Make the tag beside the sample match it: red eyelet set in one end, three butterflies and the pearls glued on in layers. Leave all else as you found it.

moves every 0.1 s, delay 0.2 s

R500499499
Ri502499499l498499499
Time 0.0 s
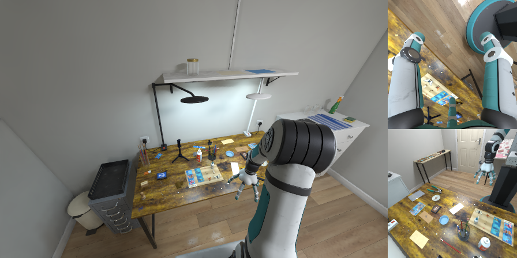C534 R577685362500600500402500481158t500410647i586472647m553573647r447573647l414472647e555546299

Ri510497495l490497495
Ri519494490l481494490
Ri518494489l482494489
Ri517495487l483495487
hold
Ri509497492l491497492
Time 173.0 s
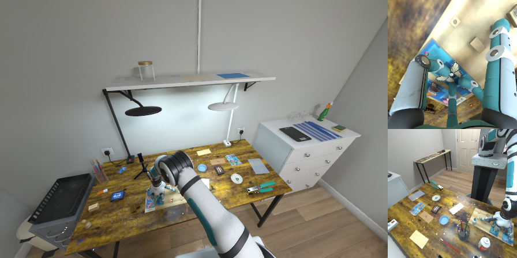C534 R440733374500600499502499400026t500479632i604466637m512517632r488517632l396466637e486595324

Rt500495501m502502501r498503501
R501499498r498503500
Rt500495500m501502500
R501500497t500497500
R501499498m501501500
R501497499
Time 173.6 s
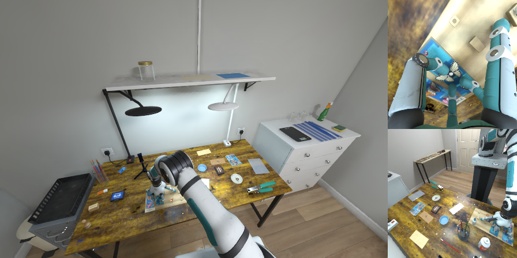C534 R440733374500600499502499400033t500474632i604466637m514519632r486520632l397467638e486594323

R501495500t500500501
R501494500t500502500i503499498l495498496
R501494498t500502500i506498495
R501496496498500500500i506498495r500500501
R501498494496500500500l496498496
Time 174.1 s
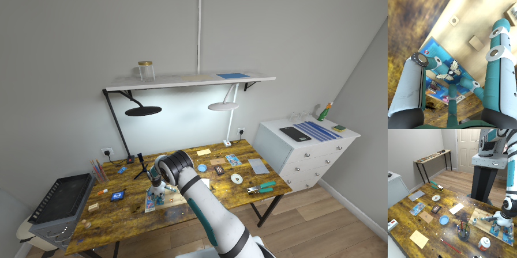C534 R440731373500600499501499400033t500475632i606465635m515519632r486520632l394466636e487593323

R502499493495500500500i504499496l496498496
R502500494496500500500
R502502497i503499497
R501503499
R500502499l496499496
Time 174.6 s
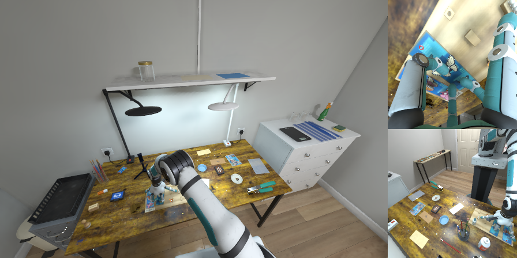C534 R441731371501600493501493400033t500475632i609464632m515519632r486520633l392464634e487594324

R501501499
R501500499i503499497
Rt500500501
hold
hold
hold
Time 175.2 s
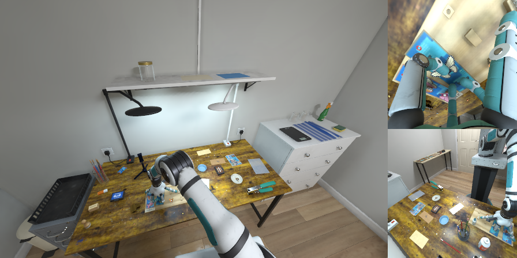C534 R440732371501600493501493400032t500476632i612464630m515519632r486520633l392465633e487594324

R501498499
R501496499t500499502
R501493499
R501490500t500499500
R501487498t500500499
R501485495
R501487495
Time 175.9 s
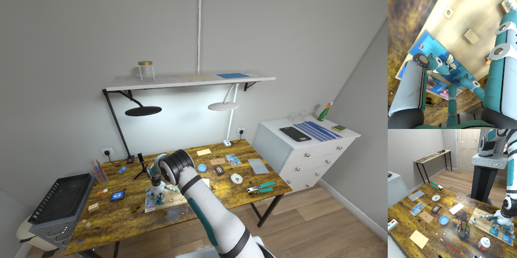C534 R441728370501600493501493400033t500475633i612464630m515519632r486520633l392465633e487592323

R501493497
hold
R501499499
hold
hold
R499495499500508500500t500502500i501500499m499499501r501498500l495499496
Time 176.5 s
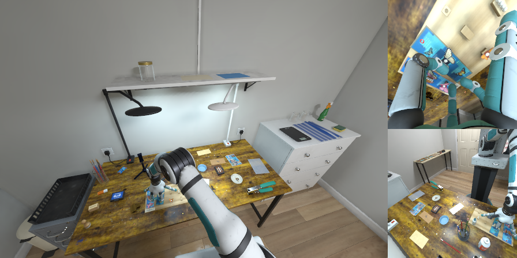C534 R441726369501600493501493400033t500475633i612464630m515519632r486520633l392465633e488589322

R496492498501517500500t500502499m499500500r501498499
R492491496502526499500t500508495i499500501m495495496r505494496l498499498
R490492495502533498500t500502500i502499498m498498500r501498500l497499497
R489493495502537499500t500504498i501500499m497496498r503496498l499500499
R489495496503539499500t500498503i502499498m501501502r499501502l497499497
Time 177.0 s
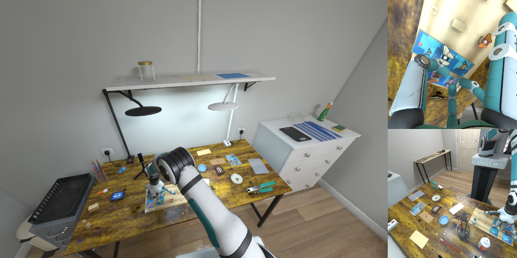C534 R437723368500600495466495406023t500481630i611464631m512516631r489516631l390464632e487587320

R489496496503539499500l496499496
R489497496502538500500t500498502l496499496
R490498496502538501500i501500499
R489498496502539501500
R489498495502539501500
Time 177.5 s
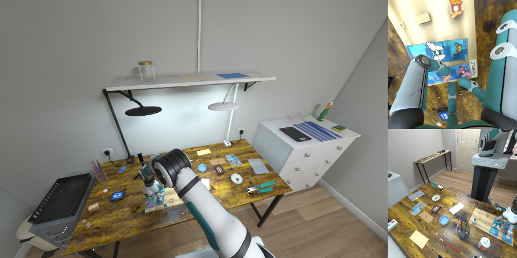C534 R430721366499600501409499459026t500479633i612463630m512517632r488517633l389464631e484586317

R489499495502538501500i502500498
R489500496502538502500
R489500496502538502500i503499497
R489501495502539503500
R490502495502537503500
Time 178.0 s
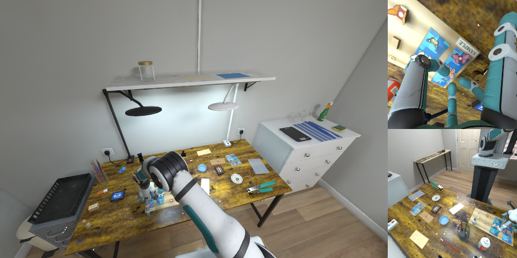C534 R424722365499600505402498522026t500479633i611464631m512517632r488517633l389465631e481588314

R492504496502530502500i502499498
R495504497501521502500
R498502499501511501500
hold
hold
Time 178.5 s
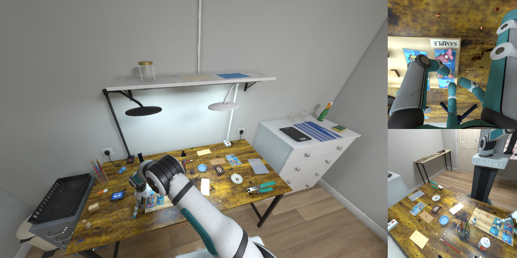C534 R420724363499600509424493564026t500479633i613463629m512517632r488517633l389465631e479590313

hold
R503502497500500501500
R506506495
R509511492i499500500
R510515491
R509515492i501500499
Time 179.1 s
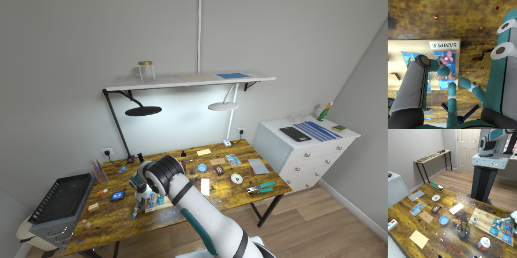C534 R422726362498600509424493564026t500479633i613463629m512517632r488517633l389465631e479590313

R506514494i502499498
R504511497i502499498
R502508499i503499497
R501504500
R501502499
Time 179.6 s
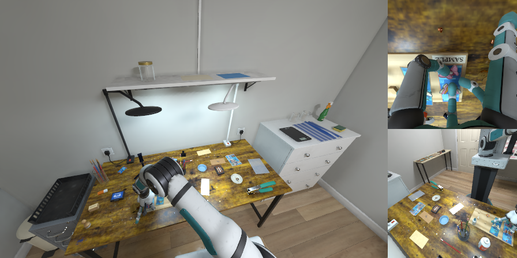C534 R425734359498600509424493564026t500479633i610464631m512517632r488517633l389465631e478593313

R503500497
R506500495
R507500494
R507500495
R505499496t500498501
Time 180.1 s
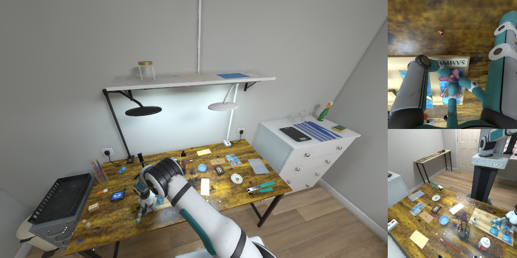C534 R426735358498600509424493564025t500480632i611464631m512517632r488517633l389465631e478592313

Rt500498502
Rt500498502
Rt500500501i502500498m499499500r501499500l498499498
Rt500504500m497496500r503496500
hold
